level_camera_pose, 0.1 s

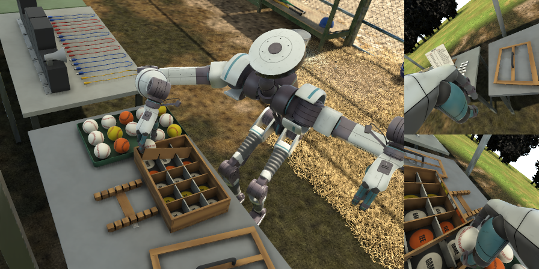R -128 1038 1121, 0 100 0, -46 0 -89, 44, tips 21 13 153, 21 99 154, 9 56 79. L 613 827 713, 1 100 -1, 54 0 84, 15, tips 21 -40 153, 34 -75 155, 9 -76 155. Base. Camera 1170, 7 65 76, 99 -11 0
R468759530500600500454500411044t500500500i500500500m500500500 L653707428501600499554500584015t500500500i500500500m500500500 B500500500

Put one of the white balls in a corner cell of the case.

R468761530500600499454500411028t500513499i501488499
